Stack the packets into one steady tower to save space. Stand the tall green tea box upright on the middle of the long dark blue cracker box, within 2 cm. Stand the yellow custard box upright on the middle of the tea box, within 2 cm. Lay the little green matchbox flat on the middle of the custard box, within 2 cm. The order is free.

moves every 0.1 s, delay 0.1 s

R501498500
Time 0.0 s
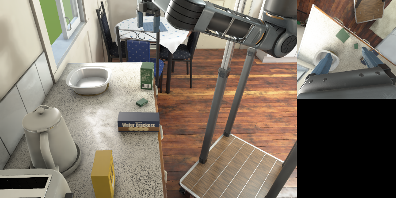C537 R497589507500600500572500431094e525545424

R501503502500499500500
R501511504500496500500
R501523507500492500500
R501533509500487500500
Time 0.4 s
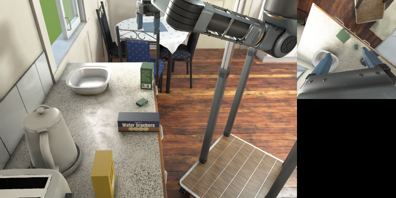C537 R497592508500600500575500434094e525546424

R501541510500483500500
R501545510500480500500
R500546509500479501500
R501545508500479501500
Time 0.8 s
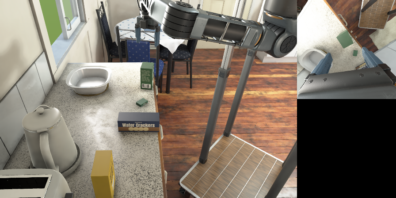C537 R496611512501600500590499456094e522553427

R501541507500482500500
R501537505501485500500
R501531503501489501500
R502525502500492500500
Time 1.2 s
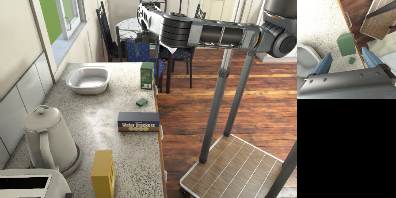C537 R496629515500600500598500480094e520562429

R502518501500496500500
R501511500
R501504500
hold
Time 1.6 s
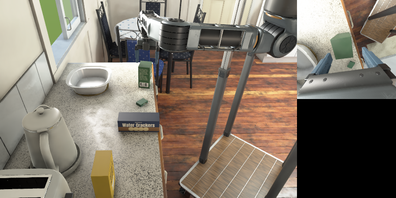C537 R496636515500600500599500485094e520567429

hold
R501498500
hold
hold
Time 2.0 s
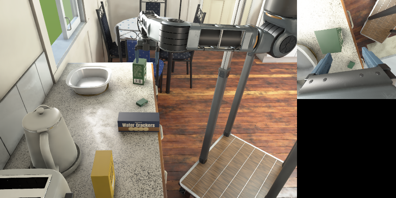C537 R496637515500600500599500485094e520567430

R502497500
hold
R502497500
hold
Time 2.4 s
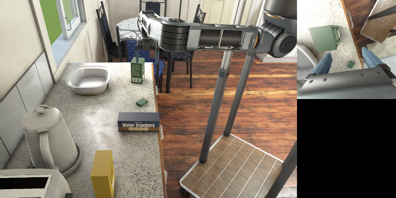C537 R496637515500600500599500485094e520567429

hold
R497497505
R492495512
R485493519500502500500
R481493524500504500500
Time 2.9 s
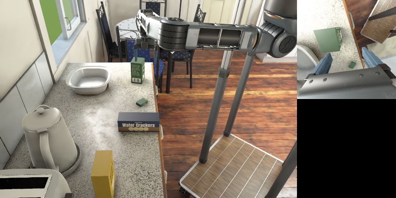C537 R494636519500600500599500485094e519567432

R480495525500504500500
R481497523500503501500
R486502518500502501500
R491506512
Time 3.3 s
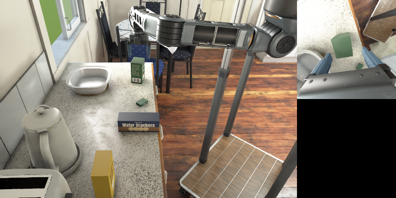C537 R485634528500600500598500480094e518568444

R496507506
R499505502
hold
hold
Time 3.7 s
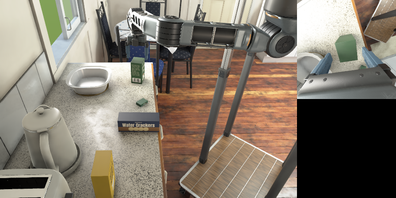C537 R483638531500600500598500479094e518570449

hold
R501499500
R501502500500501500500
R502504500
R502504500
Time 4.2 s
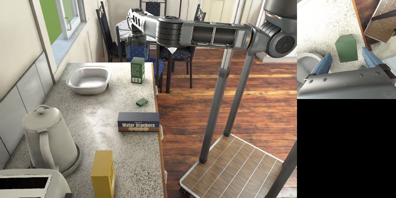C537 R482638531500600500598500479094e518570449

R502503500
R501503500
R501504500
R501504500
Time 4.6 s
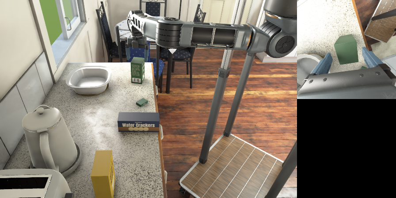C537 R483640531500600500598500478094e518572449

R502504500
R502503500
R501503500
R501504500
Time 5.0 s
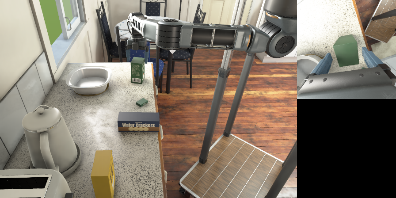C537 R483643531500600500598500478094e518573449

R502504500
R502504500
R501503500
R501503501
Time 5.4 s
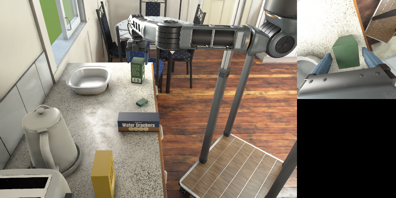C537 R483646530500600500598500478094e518574449

R501504501
R502504500
R502503500
R501503500
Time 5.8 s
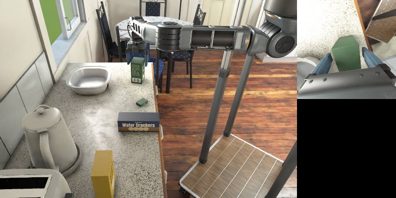C537 R482648531500600500598500478094e518576449

R501504500
R502504500
R502504500500500500470
R502504500
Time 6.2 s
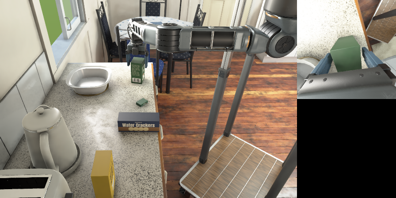C537 R483650531500600500598500478094e518577449

R501503500
hold
hold
hold
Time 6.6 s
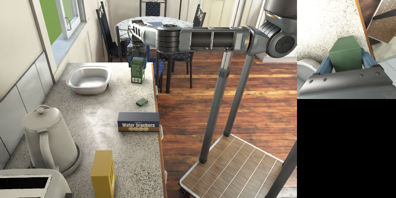C537 R483652531500600500598500478078e518578450

R501498500500500500492
hold
hold
R502489500
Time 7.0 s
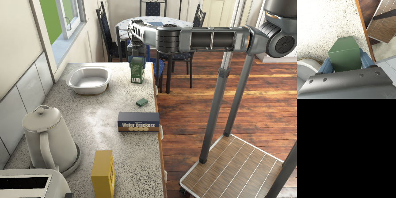C537 R483652531500600500598500478069e518578450

R502479497500501501500
R502470486500505501500
R502468472500510500500
R502471459500515500504
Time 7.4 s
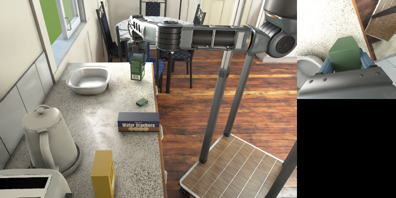C537 R483646528499600500597500475069e518574446

R503476451499518500500
R504481447499520499500
R504484447500522499500
R503487447500523500500
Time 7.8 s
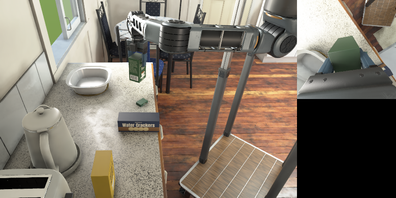C537 R484635506500600500585500448069e520567427

R503488447500523500500
R503489448499522500500
R503490448499522500500
R504491448500523500500
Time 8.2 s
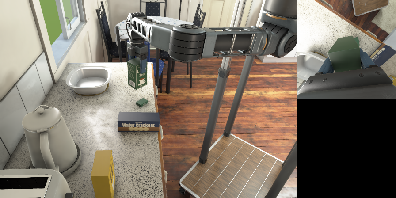C537 R485632486500600500566500425069e527565407

R504492448500523500500
R503493448500523500500
R502494447499522500500
R503495446499521500500
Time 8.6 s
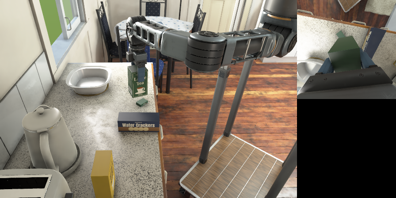C537 R486629460500600500533500406069e537564389

R503495447500520500500
R503497452500517500500
R503500457499514500500
R502502466499510500500
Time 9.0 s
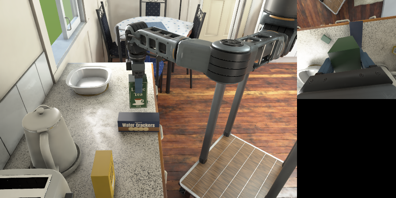C537 R487628438500600500506500400069e549564375

R501504474500506500500
R501505484500503500500
R501504493
R501501499
